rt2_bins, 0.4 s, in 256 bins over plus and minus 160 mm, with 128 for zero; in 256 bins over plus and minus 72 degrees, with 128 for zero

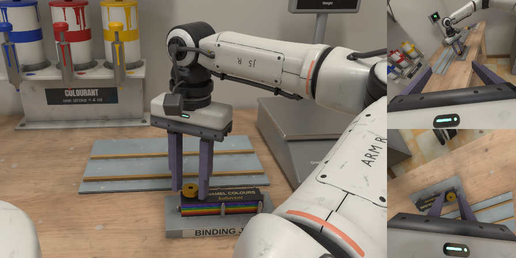R 468 -356 75, 0 0 -100, 69 73 0, 42. L 362 15 279, 39 -84 -38, -91 -29 -30, 128. Camera -45 -192 458, 85 -28 -44, -31 -95 1

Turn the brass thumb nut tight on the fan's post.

0 128 128 128 128 128 129 214 128 128 128 128 128 128 0
